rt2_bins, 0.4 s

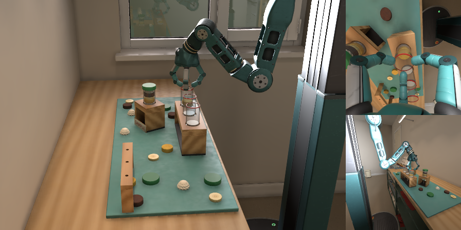R 384 -86 183, 0 0 -100, -74 67 0, 38, tips 0 -28 136, 24 14 136, -23 14 136. Base. Camera 599 1333 703, -10 -91 -40, -99 11 0

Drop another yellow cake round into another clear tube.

0 128 128 128 128 128 128 174 128 126 129 130 129 128 126 130 128 128 128 128
